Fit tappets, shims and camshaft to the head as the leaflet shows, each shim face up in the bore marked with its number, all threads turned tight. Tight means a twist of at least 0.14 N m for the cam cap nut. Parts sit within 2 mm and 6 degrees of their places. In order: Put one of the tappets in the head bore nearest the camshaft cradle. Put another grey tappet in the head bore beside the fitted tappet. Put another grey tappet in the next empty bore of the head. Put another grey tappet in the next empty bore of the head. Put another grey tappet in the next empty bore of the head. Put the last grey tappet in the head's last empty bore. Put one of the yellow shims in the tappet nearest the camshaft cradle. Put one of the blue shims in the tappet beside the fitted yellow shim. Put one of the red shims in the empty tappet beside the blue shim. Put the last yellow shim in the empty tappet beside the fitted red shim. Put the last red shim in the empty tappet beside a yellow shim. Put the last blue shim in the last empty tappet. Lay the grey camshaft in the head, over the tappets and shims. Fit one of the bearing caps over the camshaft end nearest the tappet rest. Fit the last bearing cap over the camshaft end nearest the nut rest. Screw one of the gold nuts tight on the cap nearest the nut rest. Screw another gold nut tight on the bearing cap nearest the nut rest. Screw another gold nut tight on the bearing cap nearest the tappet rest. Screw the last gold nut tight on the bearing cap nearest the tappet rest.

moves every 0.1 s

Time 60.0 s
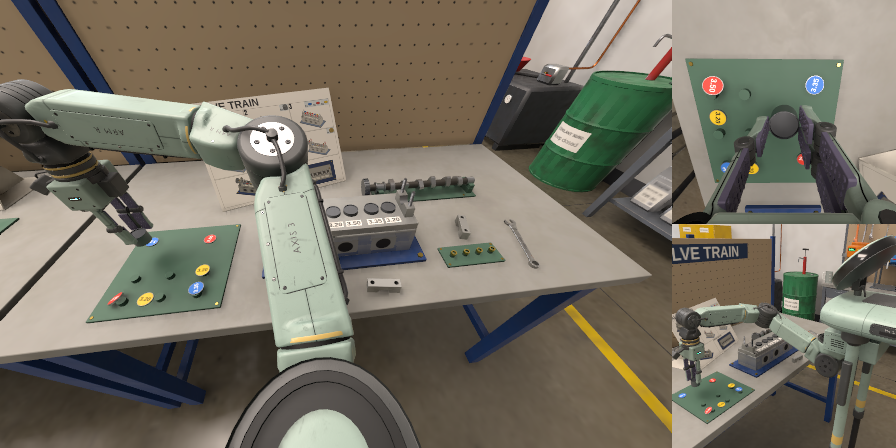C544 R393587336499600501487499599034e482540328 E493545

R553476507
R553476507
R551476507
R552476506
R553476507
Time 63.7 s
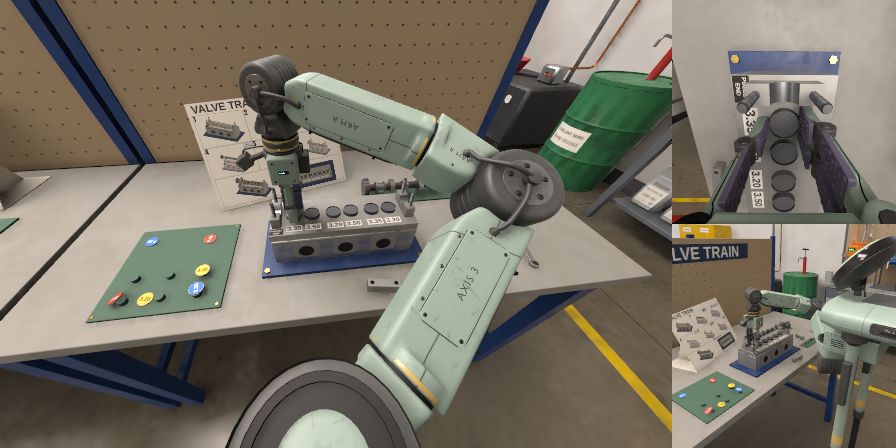C544 R477583347500600500487500599034e557545310 E493545

hold
hold
R500501500500500500510
hold
hold
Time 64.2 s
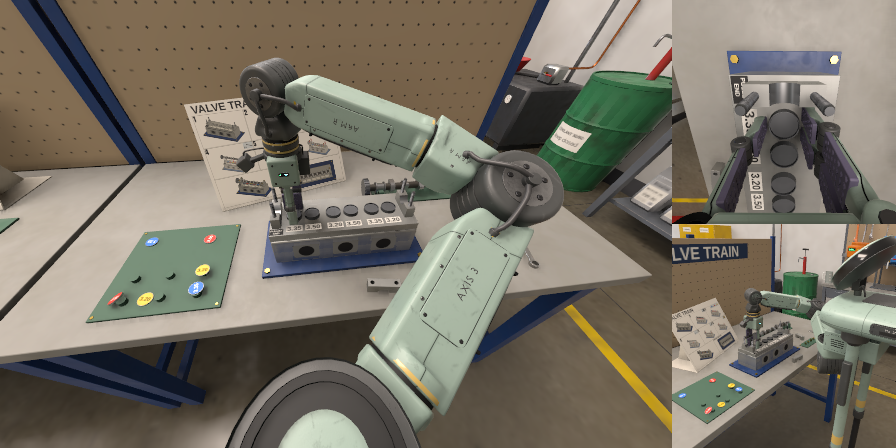C544 R477583347500600500487500599043e557545310 E493545

hold
hold
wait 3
R500492500
R500484500
R500475500
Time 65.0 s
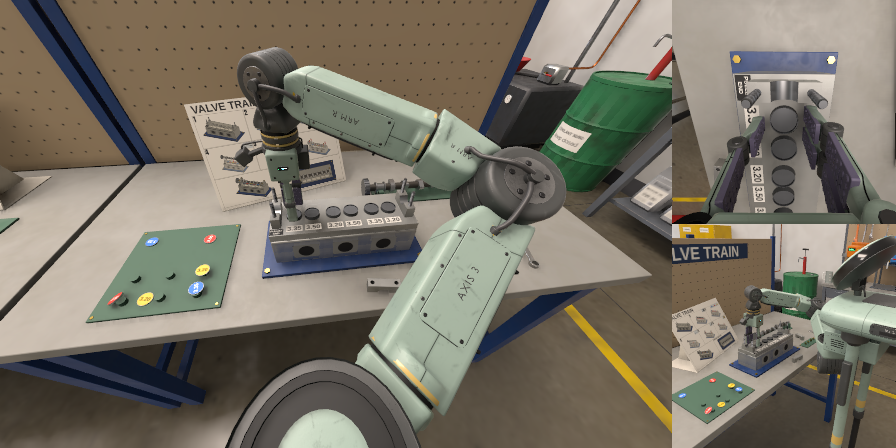C544 R478580347500600500487500599044e556544310 E493545

R499470499500500500494
R497464499500497500500
R492463496500493500500
R479470491500490500500
R465481485500487499500
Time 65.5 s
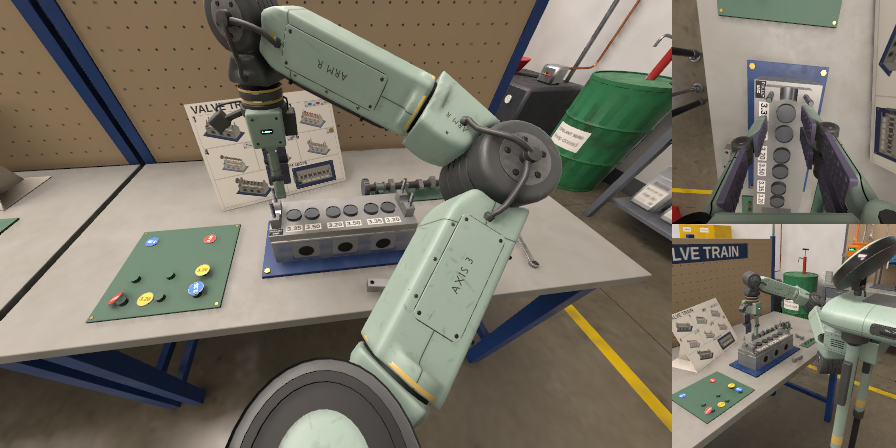C544 R472563344499600500477499597038e550537310 E493545

R454495481500486499500
R450507478500485500500
R452521479500485500500
R456530481500485500500
R458538482500485501500
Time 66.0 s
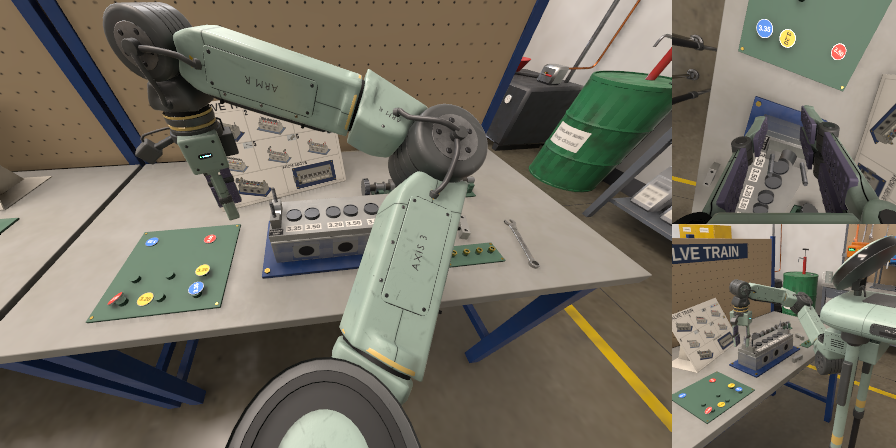C544 R448570334501600500452500588038e534535320 E493545

R461541483499485501500
R463543484500486501500
R463543484500486501500
R464542484500486501500
R469537486500487501500
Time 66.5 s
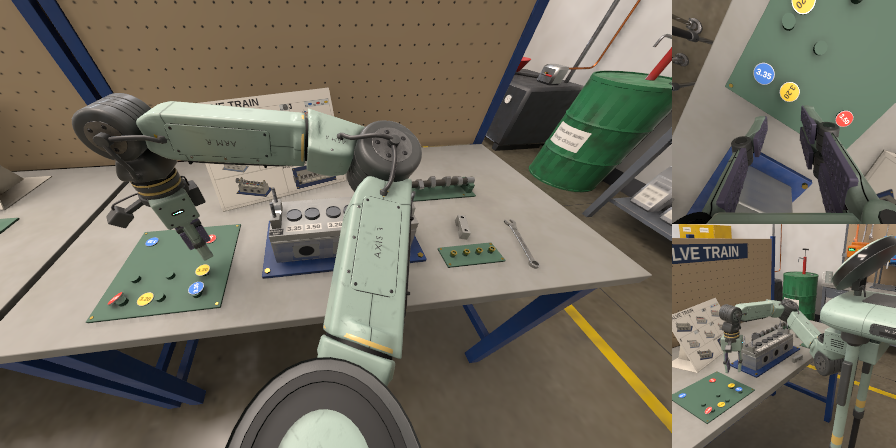C544 R429592325500600500432500573038e520543329 E493545

R479530491500492501500
R489522495500496501500
R497511499
hold
hold
hold
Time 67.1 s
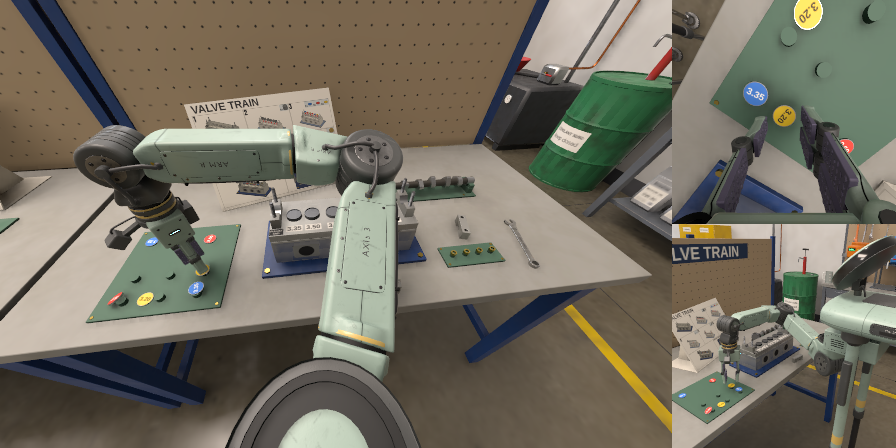C544 R425599323500600500428500569038e515548331 E493545

R500492500
R500486500500501500500
R500487500500506500500
R500494500500512500500
R500498501500517500500
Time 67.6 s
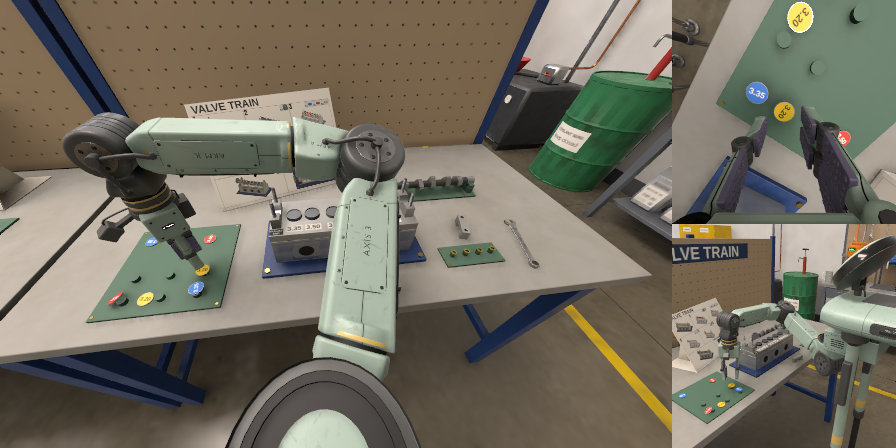C544 R425595323499600500433499575038e515545330 E493545

R500499500500519500500
R500500500500519500500e499499500
R500500500500519500500e498506503
R500501500500520500500
R500501500500520500500
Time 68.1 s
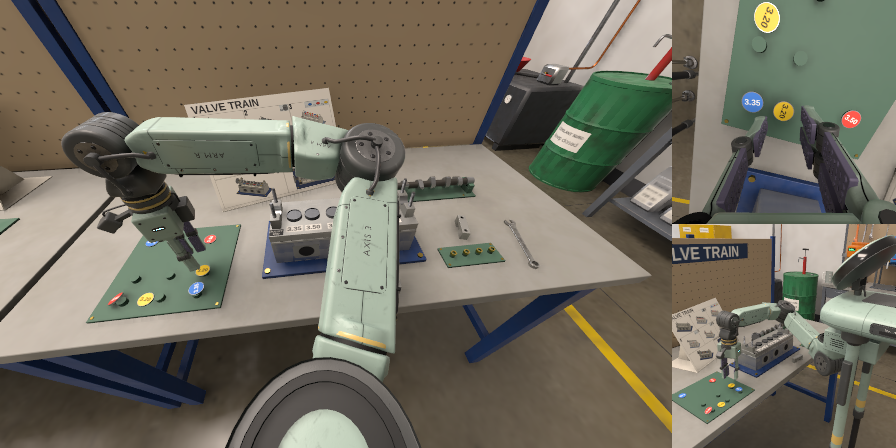C544 R425595323500600500462500593038e515545330 E493545

R500501500500519500500
R500500500500519500500
R500501500500519500500e500497498
R500501500500519500500e499505502
R500502500499519500500e499511505
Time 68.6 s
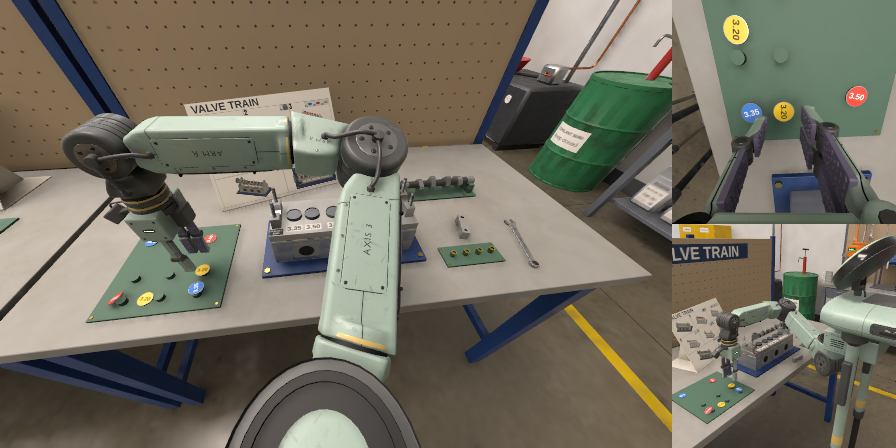C544 R425595324500600500496500600038e515543330 E493545

R500501500500520500500
R500501500500519500500
R500501499500519500500
R500502500500519500500e500497498
R500502500500519500500e499505502
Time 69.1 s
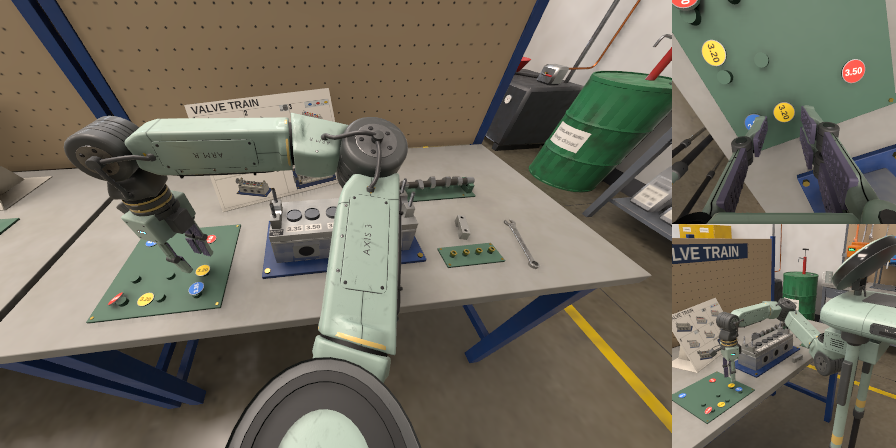C544 R425596323500600500530500595038e515542329 E493545

R500502500500519500500e499512505
R500503500500517500500
R500507500500511500500
R499509500500505500500
R500507500500502500500
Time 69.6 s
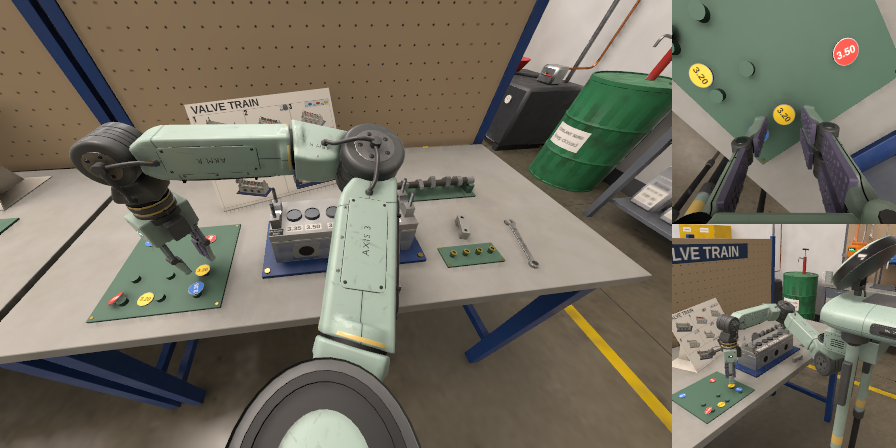C544 R425599323500600500552500585038e515545331 E493545

R500503500
hold
hold
R500506500
R499512500
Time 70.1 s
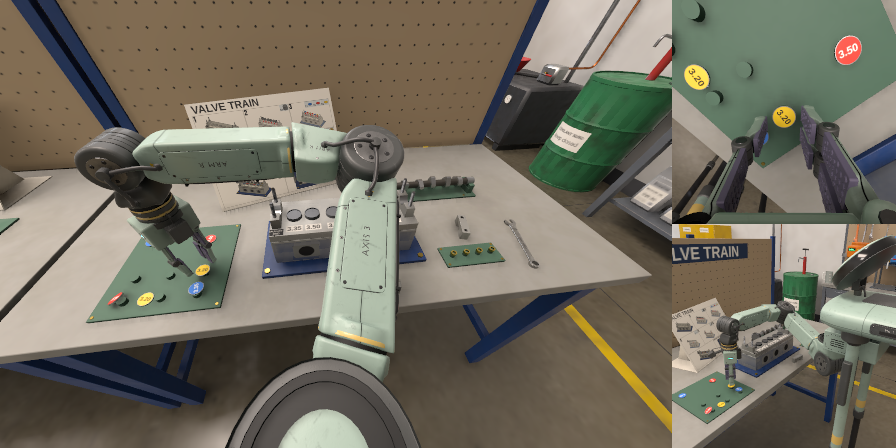C544 R425601323500600500553500585038e515546331 E493545

R499515500
R500513500
R501509500
hold
hold
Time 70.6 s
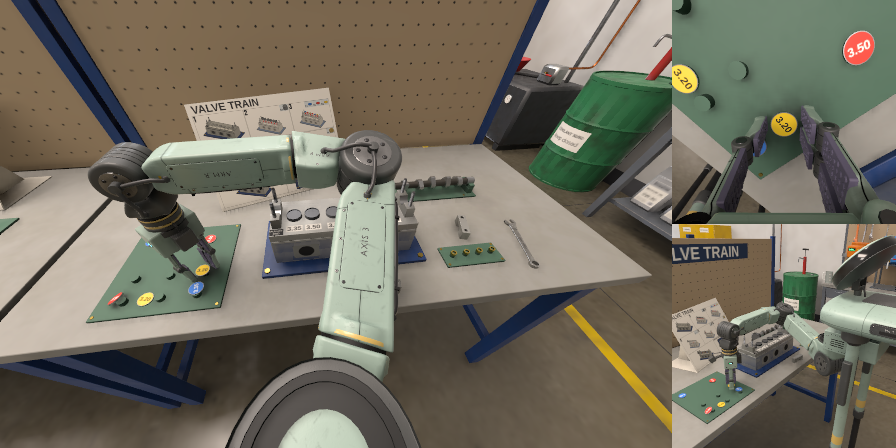C544 R425606323500600500552500585038e515548332 E493545

R500499500500500500488
hold
hold
hold
hold
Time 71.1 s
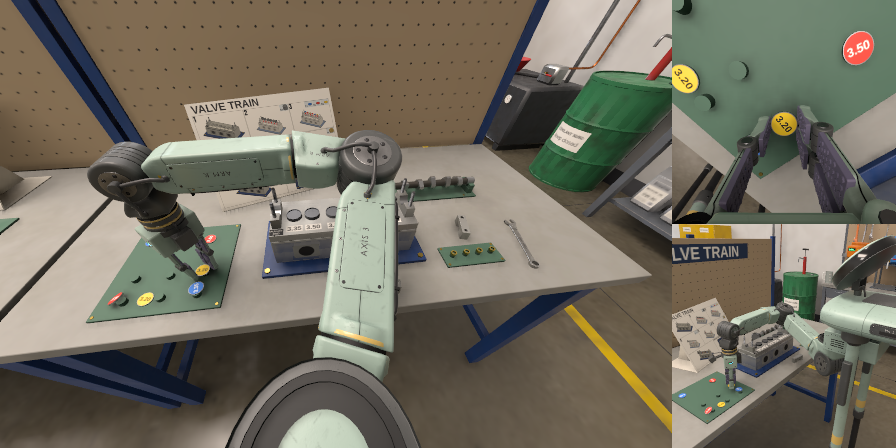C544 R425605323500600500552500585029e515548332 E493545

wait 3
R500494500
R501486501
R506476502500498500500
R513469504500497500500
R524463506500495500500
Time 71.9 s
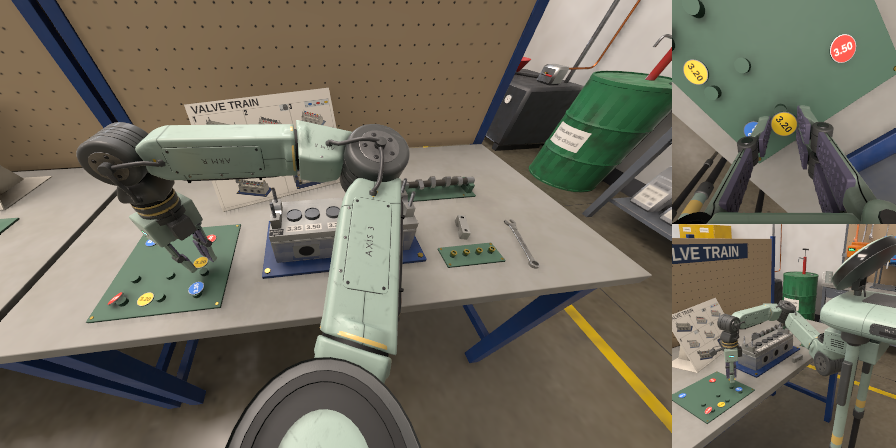C544 R427597324500600500551500586029e517545330 E493545

R533459509500493500500
R537458511500491500500
R538458511499491499500e527496489
R539458511499491499500
R539460511500491499500
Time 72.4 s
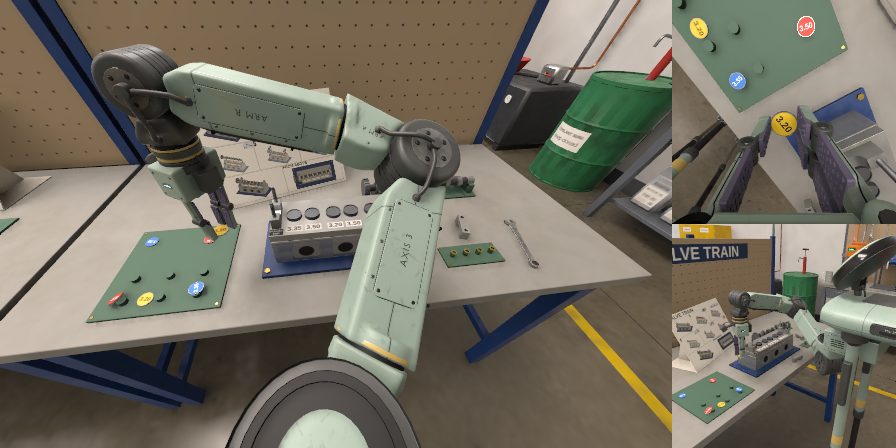C544 R445575329499600500538501593029e532541324 E493545

R543464512500491499500
R547469513500490499500e529493481
R551479514500491499500e535495477
R553489515500491499500e537496473
R555497515500491499500e539499470
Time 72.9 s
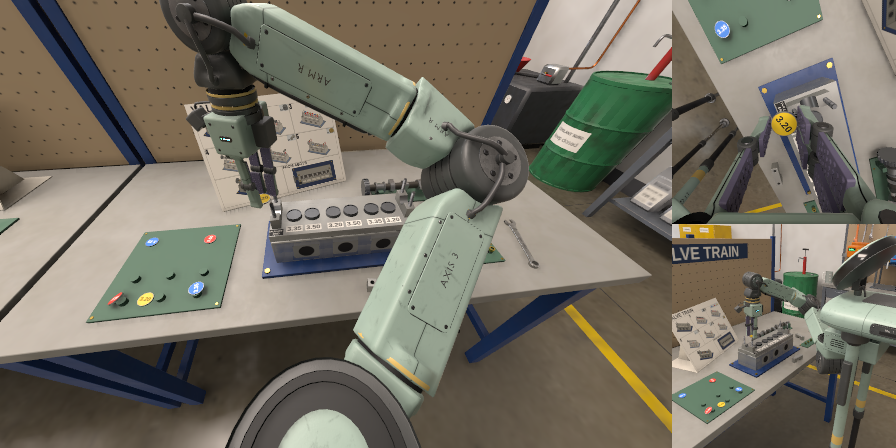C544 R467562335499600500524500597029e548539314 E493545

R557502516500491499500e538498466
R557506516500491499500e536497463
R556508516500491499500e532501466
R555509516500491499500e528503468
R555510515500492500500e524505471
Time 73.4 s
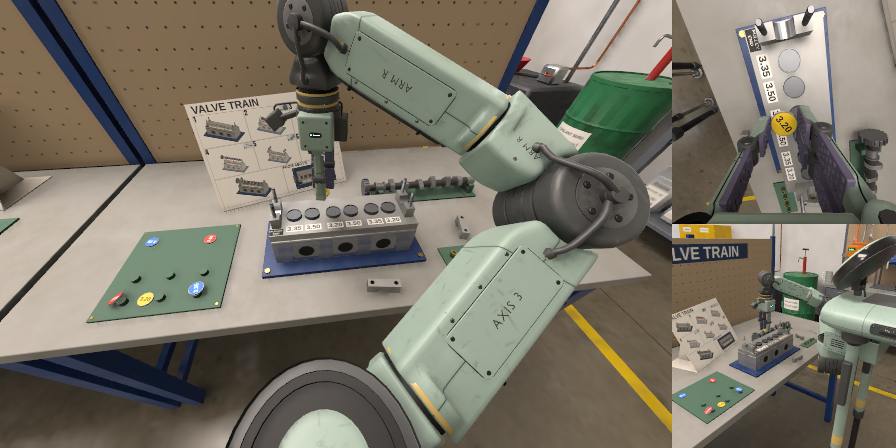C544 R498565344500600500506500600029e566540297 E493545

R556511515500492500500e522503469
R554510515500491500500e518503473
R554510515501491499500e515505478
R552511515501492499500e512502479
R542516512500493499500e509503483
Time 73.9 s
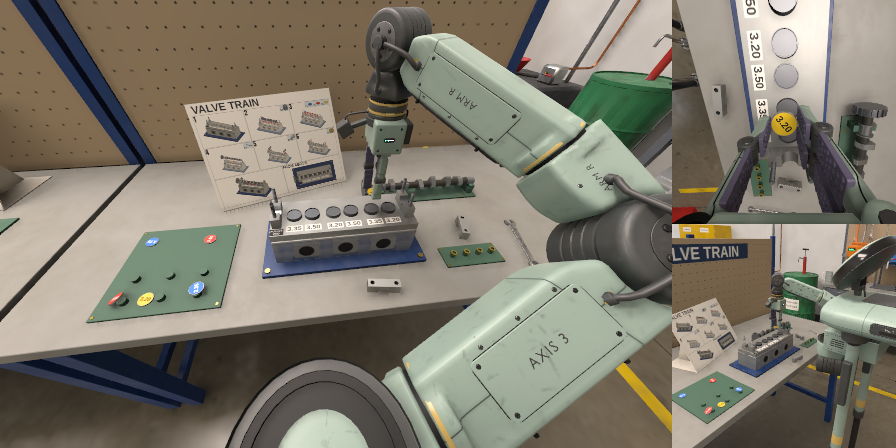C544 R526570352499600500491500600029e575542284 E493545

R528520508500495499500
R513521504
R505518501
R501510500
hold
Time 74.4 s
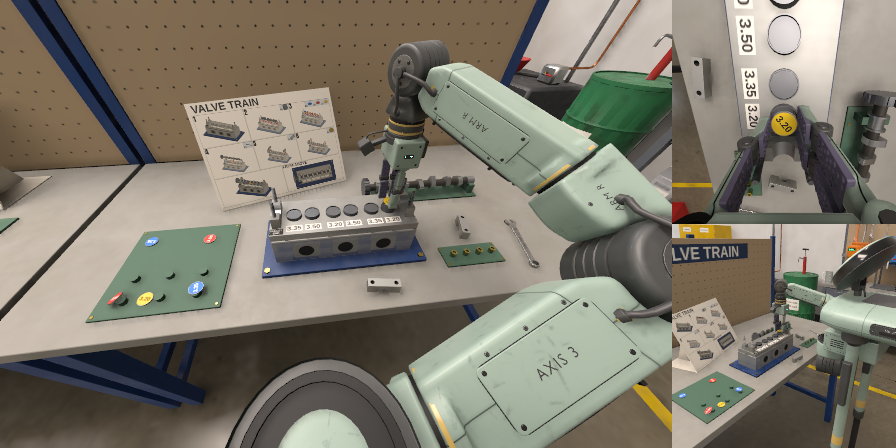C544 R534579354500600500487500599029e578546281 E493545

hold
R499500500
R499502500
R499505500
R500506499
R500505499
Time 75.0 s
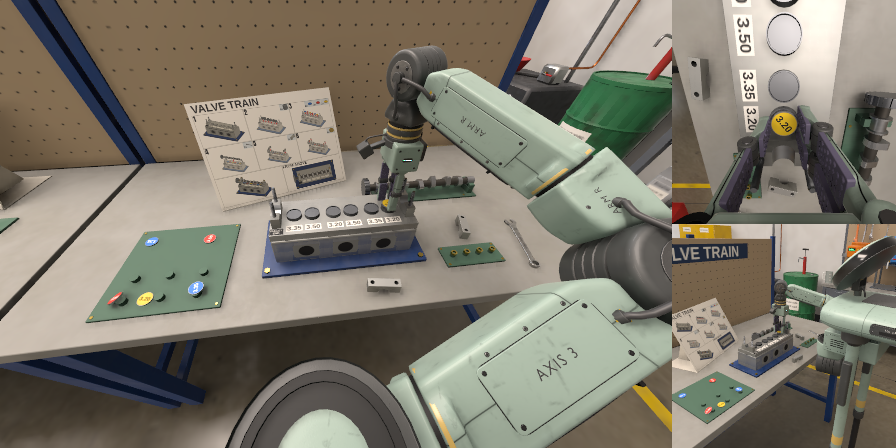C544 R533580354500600500487500599029e578547281 E493545

R500504500
R500504500
R500503500
R500500500
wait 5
R501500500
R501500500500500500510
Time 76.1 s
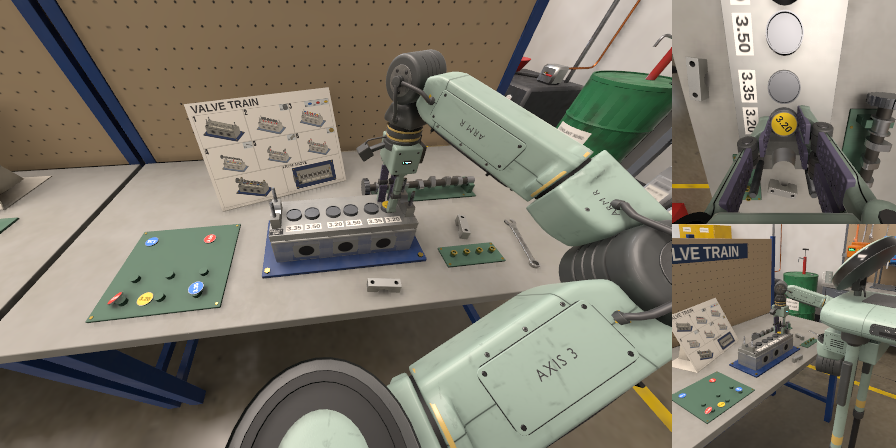C544 R533581354500600500487500599029e579547281 E493545

R501500500500500500508
hold
hold
hold
hold
R500493500
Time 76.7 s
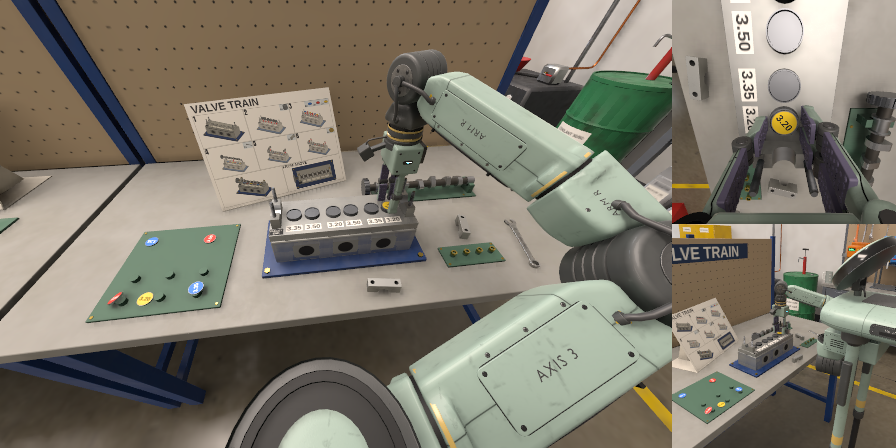C544 R534581354500600500487500599038e579547280 E493545

R499486500
R497477499
R492473497
R479475492
R465482486
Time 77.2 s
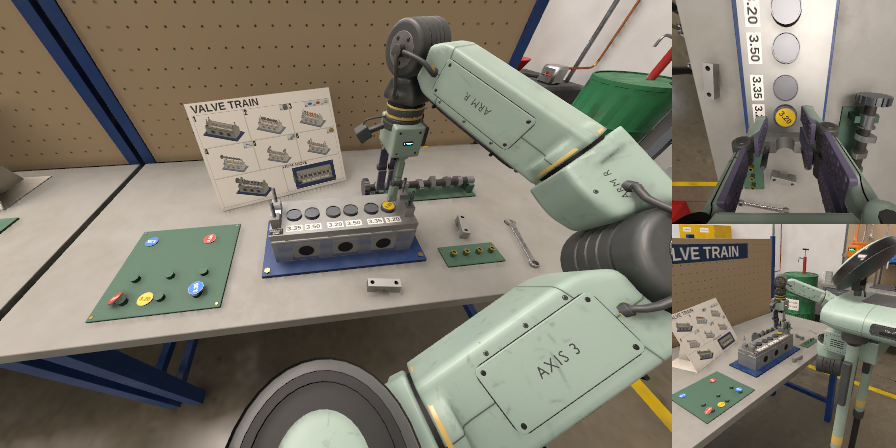C544 R530571352500600500487500599038e576542282 E493545

R454487482
R449489480
R447490479
R446491479
R446491479
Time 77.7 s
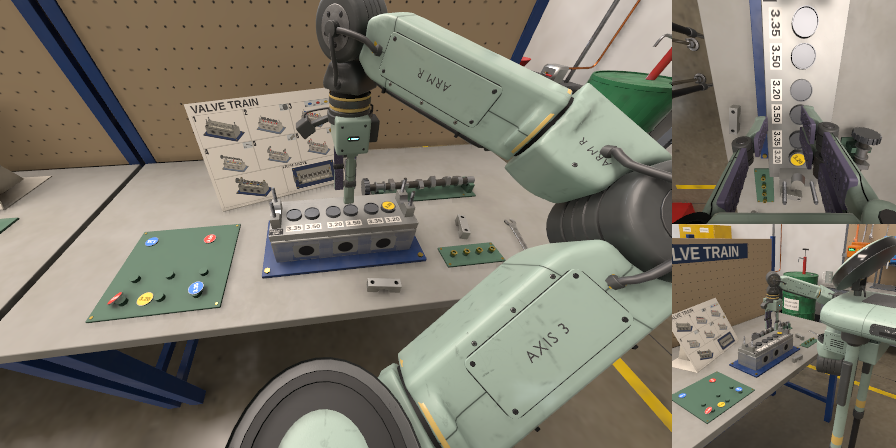C544 R505565342501600500487500599038e569533286 E493545

R446491479e480491522
R445491479e478494527
R446493480e475500533
R447496480e472498531
R447500480e469502534
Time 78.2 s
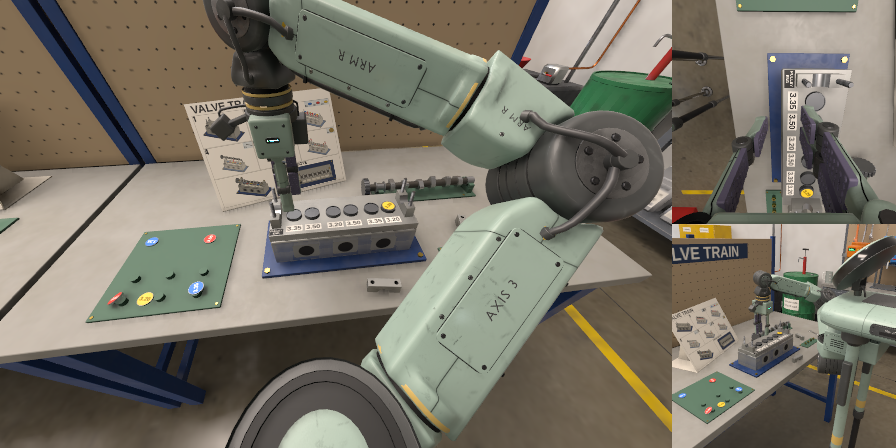C544 R480561333501600500487500599038e556530300 E493545

R449509481e469503531
R450519481e468511535
R454528482e470510529
R456534483e470515530
R458537484e468518529
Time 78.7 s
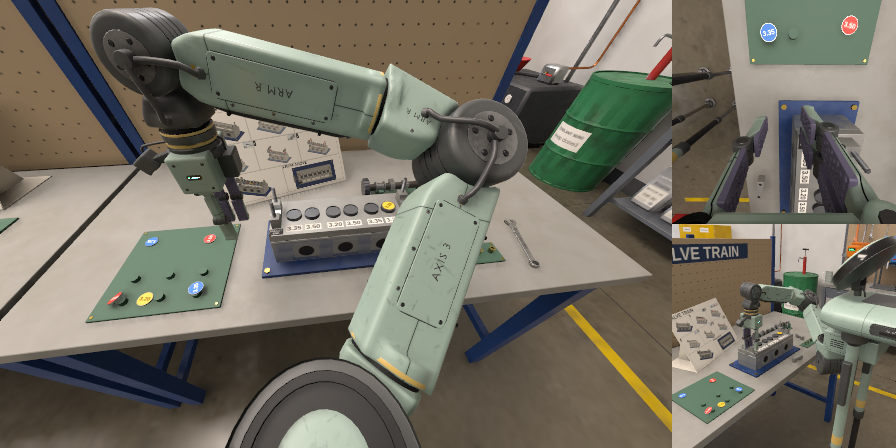C544 R453571322501600500487500599038e539533316 E493545

R459538485e468516525
R460538485e465518524
R461537485e463522524
R462536486e464519520
R466534487
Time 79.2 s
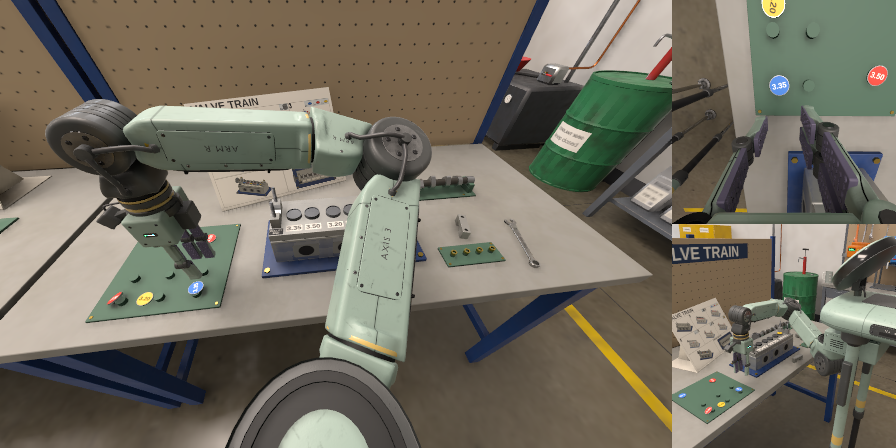C544 R434589315501600500487500599038e520542328 E493545

R478526492
R490519496
R498510500
R500503501
R500500501
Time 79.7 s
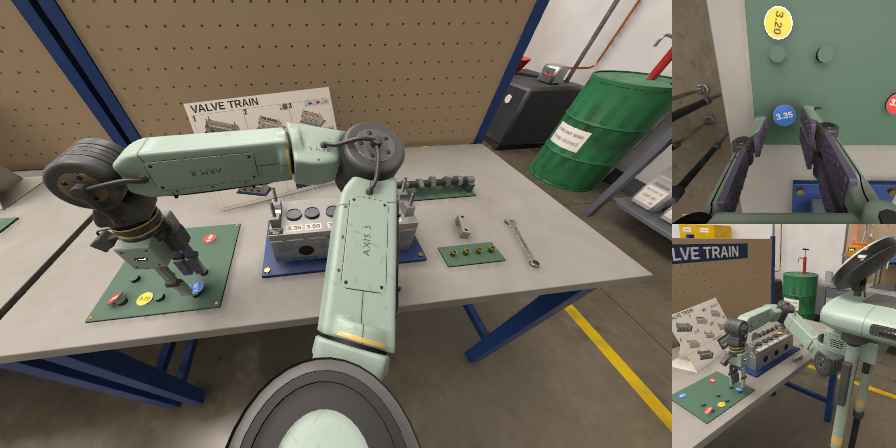C544 R426599312500600500487500599038e514545330 E493545

hold
R500501500
R500506500
R499512500
R499515500
R500514500
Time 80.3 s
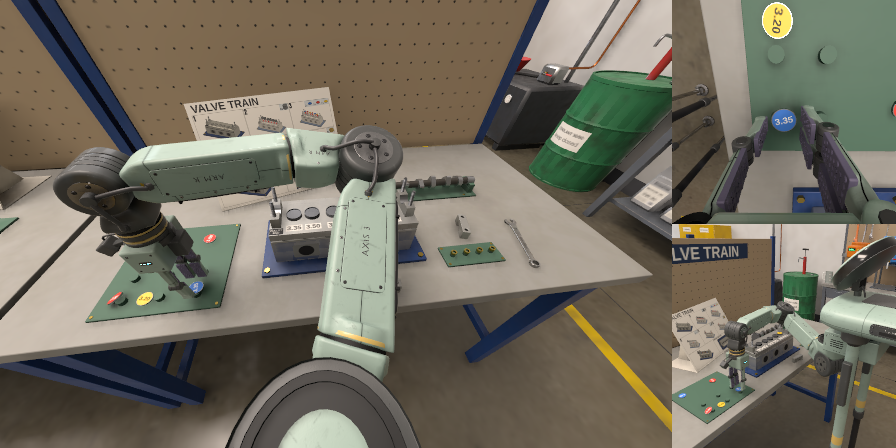C544 R426603312500600500487500599038e514546331 E493545

R500508500
R500503500
hold
R500500500500500500489
hold
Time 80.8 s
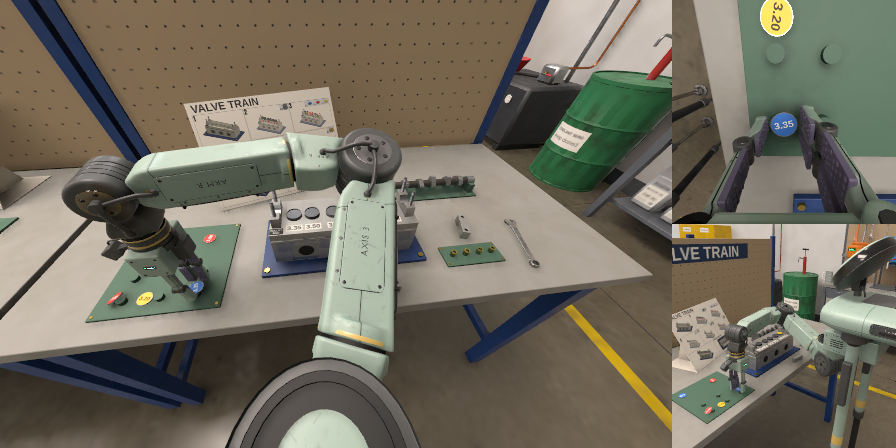C544 R426605312500600500487500599034e514547331 E493545

hold
hold
hold
hold
R500493500
R501486500
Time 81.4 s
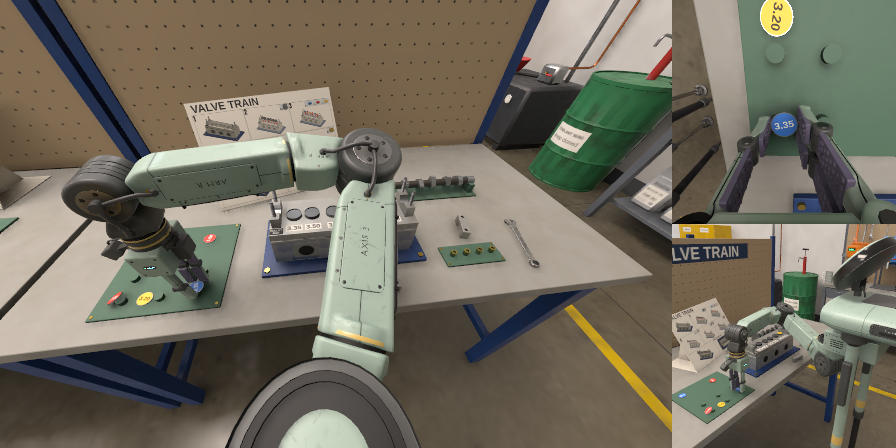C544 R426604312500600500487500599030e514547331 E493545

R506477502
R513471506
R524466510
R533463514500500500500
R538462516
